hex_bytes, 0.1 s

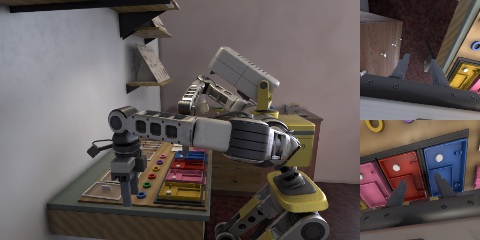R 20 399 1020, 0 100 0, 15 0 99, 62. L -136 341 554, 1 100 0, 15 0 99, 46. Base. Camera 479, 0 24 97, 100 2 0

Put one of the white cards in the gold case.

8519077ED8008008006E4800800800800800800952800800800
